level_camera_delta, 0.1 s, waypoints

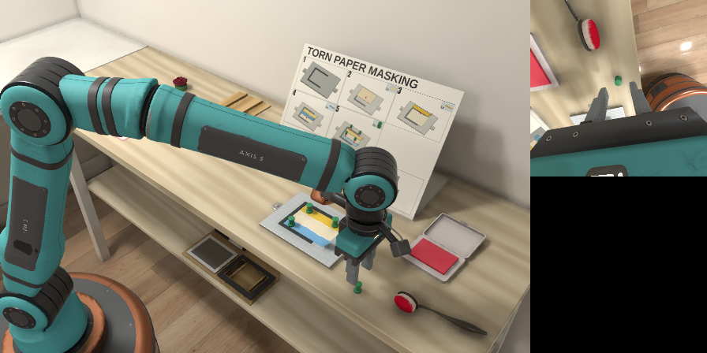R 152 746 637, 0 100 0, -68 0 -73, 38. Camera 808, -2 63 78, 100 4 0

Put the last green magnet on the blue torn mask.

R500506500500500500500
